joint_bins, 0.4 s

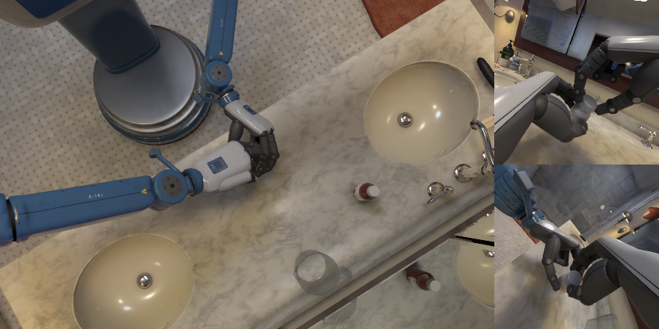R joints 102 17 -130 96 4 6 72, 694 142 205, 24 25 -94, -9 97 24, 33, tips 20 38 176, 34 92 177, 9 94 177, -14 61 79, -31 59 72. L joints -3 28 -30 115 -50 -40 131, 705 160 153, 77 -51 -39, -63 -70 -34, 42, tips 21 -33 176, 33 -96 178, 8 -97 177, -14 -61 79, -31 -59 72. Torso joints 543. Camera 780 104 1247, -8 5 -100, 52 85 0

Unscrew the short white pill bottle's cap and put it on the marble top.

121 111 143 83 47 231 108 34 128 128 128 128 128 128 128 128 128 128 128 128 128 128 128 135 145 123 129 152 139 121 51 128 128 128 128 128 128 128 128 128 128 128 128 128 128 128 129
